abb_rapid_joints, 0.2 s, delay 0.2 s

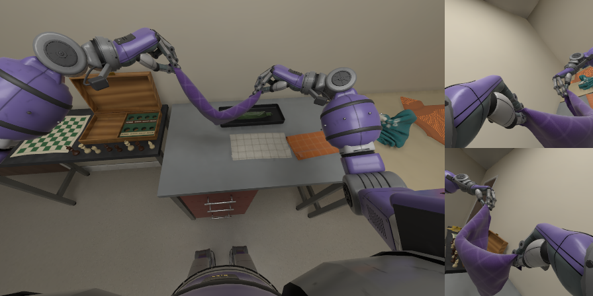R joints 35 32 -4 89 95 -65 -42, 518 -170 1115, 24 63 -73, 55 53 64, 0, tips 16 48 124, 28 50 126, 7 52 126, -10 43 56. L joints 59 52 -43 105 100 -35 -27, 511 91 1215, 38 -55 -74, -41 62 -67, 0, tips 16 -39 125, 22 -49 125, 6 -49 126, -11 -43 56. Torso joints 541. Base. Head -5 55. Camera 74 -6 1424, 57 -5 -82, -9 -100 0
T_ROB_R: MoveAbsJ [34.6,31.6,-3.7,88.8,95.3,-64.5,-42.5], vmax, fine, tool0;
T_ROB_R: g_MoveTo 0.0;
T_ROB_R: Set_thumb [15.5,47.6,124.4];
T_ROB_R: Set_index [28.1,50.3,125.7];
T_ROB_R: Set_middle [6.5,51.8,126.1];
T_ROB_R: Set_ring [-9.9,42.8,56.1];
T_ROB_L: MoveAbsJ [58.9,52.1,-42.6,104.9,99.5,-34.8,-27.4], vmax, fine, tool0;
T_ROB_L: g_MoveTo 0.0;
T_ROB_L: Set_thumb [16.1,-38.9,124.8];
T_ROB_L: Set_index [22.5,-49.4,125.4];
T_ROB_L: Set_middle [5.8,-48.7,125.7];
T_ROB_L: Set_ring [-10.7,-42.7,55.8];
Set_torso [540.6];
Set_base [0.0,0.0,0.0];
Set_head [-4.9,54.9];

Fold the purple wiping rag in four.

T_ROB_R: MoveAbsJ [28.9,26.5,-5.0,86.9,93.1,-58.1,-34.4], vmax, fine, tool0;
T_ROB_R: Set_thumb [18.4,76.4,109.8];
T_ROB_R: Set_index [19.1,35.3,119.1];
T_ROB_R: Set_middle [5.0,38.2,118.1];
T_ROB_R: Set_ring [-9.8,42.0,55.8];
T_ROB_L: MoveAbsJ [59.5,48.6,-40.0,100.0,107.9,-41.9,-37.3], vmax, fine, tool0;
T_ROB_L: Set_thumb [18.1,-69.5,110.3];
T_ROB_L: Set_index [19.2,-33.9,118.6];
T_ROB_L: Set_middle [4.5,-33.8,116.5];
T_ROB_L: Set_ring [-10.8,-42.7,55.7];
Set_base [-0.1,-0.2,0.0];
